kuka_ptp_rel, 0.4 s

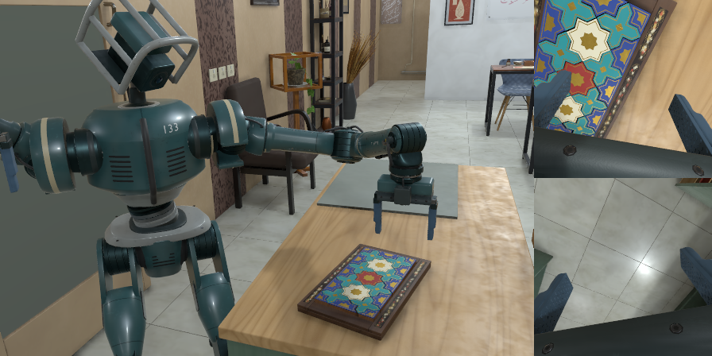R joints -25 134 46 93 -49 98 -147, 412 -290 1154, 0 0 -100, 0 100 0, 110. L joints 51 72 -34 87 -103 107 144, 432 507 932, 2 1 -100, 68 73 2, 100. Torso joints 330. Base. Camera 1215 -47 1384, -90 28 -32, 32 95 -5

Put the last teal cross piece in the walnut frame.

R: PTP_REL {A1 0.14, A2 0.07, A3 0.06, A4 0.15, A5 0.07, A6 0.02, A7 0.19}
L: PTP_REL {A1 -0.17, A2 0.20, A3 0.07, A4 0.02, A5 0.17, A6 -0.18, A7 -0.10}
SET_base({forward 85.7, left -67.2, turn_left 3.40})
